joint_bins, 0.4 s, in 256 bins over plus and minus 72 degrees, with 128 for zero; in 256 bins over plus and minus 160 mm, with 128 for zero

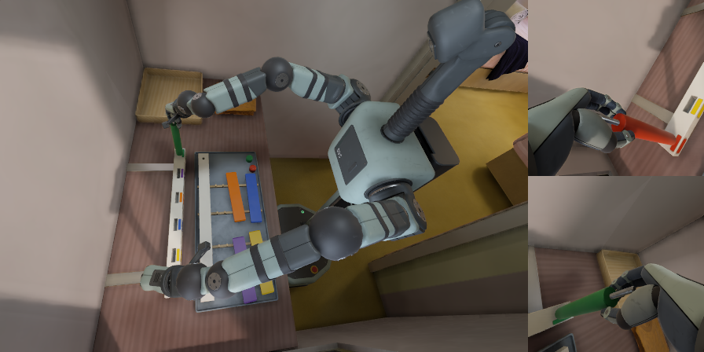R joints 111 -2 20 51 57 -24 21, 663 -254 1004, -1 0 -100, 55 -84 -1, 16, tips 9 24 104, 19 55 105, 5 49 103, -9 36 47. L joints 122 13 -6 70 -16 -17 -20, 665 278 1004, 0 0 -100, -97 26 0, 21, tips 13 -21 104, 21 -54 105, 5 -54 105, -9 -37 47. Torso joints 780. Base. Camera 546 392 1727, -22 -49 -84, -98 11 19

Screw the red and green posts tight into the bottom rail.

128 128 128 128 128 128 128 1 125 121 133 128 131 129 128 129 129 128 128 128 128 129 128 127 127 127 127 19 128 128 128 128 128 128 128 128 128 128 128 128 128 128 128 128
